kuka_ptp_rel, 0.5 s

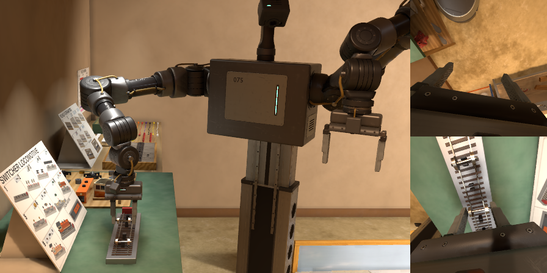R joints 84 39 -108 104 -69 -10 -59, 477 -281 65, 0 0 -100, 54 -84 0, 51. L joints -31 139 30 121 -57 28 156, 440 367 349, 0 0 -100, 0 100 0, 110. Torso joints 815. Base. Camera 1477 489 605, -88 -44 -21, -45 89 4

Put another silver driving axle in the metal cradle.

R: PTP_REL {A1 -1.03, A2 -5.25, A3 0.42, A4 -7.87, A5 0.63, A6 1.69, A7 -2.19}
R: GRIP(39.9)
L: PTP_REL {A1 -0.02, A2 -0.01, A3 -0.02, A4 -0.04, A5 0.00, A6 0.00, A7 -0.05}
